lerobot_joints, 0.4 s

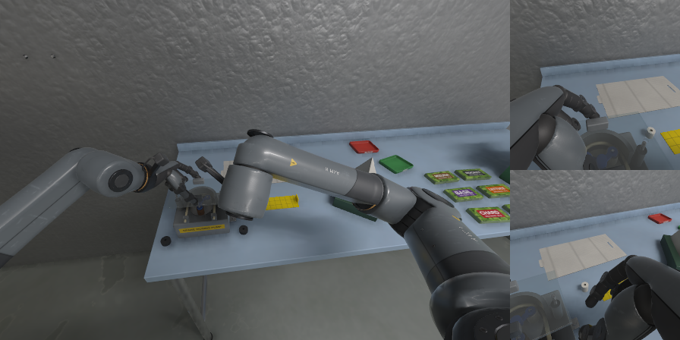R joints 50 48 -39 127 -146 108 -55, 498 -59 1011, 35 39 -85, 62 -78 -9, 11, tips 17 27 123, 25 66 125, 6 44 75, -13 40 67. L joints 43 55 -34 102 -113 58 -125, 577 43 1002, -6 -57 -82, -100 3 5, 51, tips 16 -1 124, 28 -92 125, 6 -44 64, -14 -42 56. Torso joints 639. Base. Head -14 39. Camera 133 -21 1405, 75 -19 -63, -25 -97 0
{"right_j1.pos": 50.5, "right_j2.pos": 47.8, "right_j3.pos": -39.3, "right_j4.pos": 127.5, "right_j5.pos": -145.7, "right_j6.pos": 108.2, "right_j7.pos": -55.4, "right_grip.pos": 11, "right_thumb_x.pos": 17.0, "right_thumb_y.pos": 27.3, "right_thumb_z.pos": 123.5, "right_index_x.pos": 25.2, "right_index_y.pos": 65.5, "right_index_z.pos": 124.8, "right_middle_x.pos": 5.6, "right_middle_y.pos": 43.8, "right_middle_z.pos": 74.6, "right_ring_x.pos": -13.1, "right_ring_y.pos": 40.4, "right_ring_z.pos": 67.0, "left_j1.pos": 42.9, "left_j2.pos": 54.5, "left_j3.pos": -33.7, "left_j4.pos": 102.5, "left_j5.pos": -112.6, "left_j6.pos": 58.1, "left_j7.pos": -125.0, "left_grip.pos": 53, "left_thumb_x.pos": 15.9, "left_thumb_y.pos": -0.7, "left_thumb_z.pos": 123.7, "left_index_x.pos": 27.7, "left_index_y.pos": -92.5, "left_index_z.pos": 125.5, "left_middle_x.pos": 5.6, "left_middle_y.pos": -44.5, "left_middle_z.pos": 63.7, "left_ring_x.pos": -13.5, "left_ring_y.pos": -42.3, "left_ring_z.pos": 56.4, "t1.pos": 639.1, "forward.pos": 0.0, "left.pos": 0.0, "turn_left.pos": 0.0, "pan.pos": -14.2, "tilt.pos": 39.1}

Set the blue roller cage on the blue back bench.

{"right_j1.pos": 50.5, "right_j2.pos": 47.8, "right_j3.pos": -39.3, "right_j4.pos": 127.5, "right_j5.pos": -145.7, "right_j6.pos": 108.2, "right_j7.pos": -55.4, "right_grip.pos": 11, "right_thumb_x.pos": 17.1, "right_thumb_y.pos": 27.2, "right_thumb_z.pos": 123.8, "right_index_x.pos": 25.8, "right_index_y.pos": 65.7, "right_index_z.pos": 124.9, "right_middle_x.pos": 5.6, "right_middle_y.pos": 43.8, "right_middle_z.pos": 75.0, "right_ring_x.pos": -13.1, "right_ring_y.pos": 40.4, "right_ring_z.pos": 67.2, "left_j1.pos": 44.1, "left_j2.pos": 54.8, "left_j3.pos": -33.1, "left_j4.pos": 101.9, "left_j5.pos": -111.4, "left_j6.pos": 59.1, "left_j7.pos": -125.5, "left_grip.pos": 38, "left_thumb_x.pos": 18.9, "left_thumb_y.pos": -21.7, "left_thumb_z.pos": 123.8, "left_index_x.pos": 25.7, "left_index_y.pos": -73.4, "left_index_z.pos": 125.5, "left_middle_x.pos": 5.6, "left_middle_y.pos": -44.6, "left_middle_z.pos": 63.6, "left_ring_x.pos": -13.4, "left_ring_y.pos": -42.3, "left_ring_z.pos": 56.3, "t1.pos": 639.1, "forward.pos": 0.0, "left.pos": 0.0, "turn_left.pos": 0.0, "pan.pos": -14.1, "tilt.pos": 39.0}
